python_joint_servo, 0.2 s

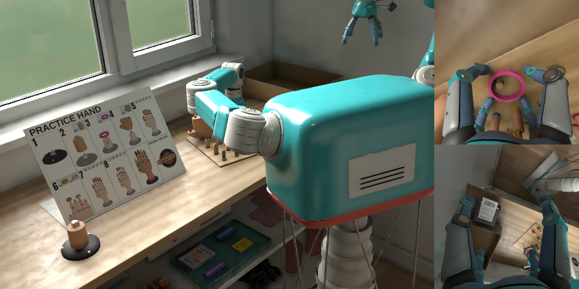R joints 129 78 -92 92 -58 105 132, 438 -324 328, 0 0 -100, 0 100 0, 126, tips 0 -73 123, 72 0 123, 0 72 123, -72 0 123. L joints 91 25 -75 53 -91 86 -15, 597 98 20, 0 1 -100, 48 -88 0, 75, tips 0 44 123, 44 0 123, 0 -44 123, -44 0 123. Torso joints 298. Base. Camera -935 692 797, 84 -28 -46, -35 -93 -7
right.servo_j([2.249, 1.363, -1.608, 1.602, -1.004, 1.837, 2.298])
right.gripper.move(0.126)
right.move_thumb(0.000, -0.073, 0.123)
right.move_index(0.072, 0.000, 0.123)
right.move_middle(0.000, 0.072, 0.123)
right.move_ring(-0.072, 0.000, 0.123)
left.servo_j([1.580, 0.428, -1.305, 0.926, -1.593, 1.507, -0.264])
left.gripper.move(0.075)
left.move_thumb(0.000, 0.044, 0.123)
left.move_index(0.044, 0.000, 0.123)
left.move_middle(0.000, -0.044, 0.123)
left.move_ring(-0.044, 0.000, 0.123)
torso.move(0.298)
base.move(0.000, 0.000, 0.000)

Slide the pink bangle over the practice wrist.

left.gripper.move(0.067)
left.move_thumb(0.000, 0.039, 0.123)
left.move_index(0.039, 0.000, 0.123)
left.move_middle(0.000, -0.039, 0.123)
left.move_ring(-0.039, 0.000, 0.123)
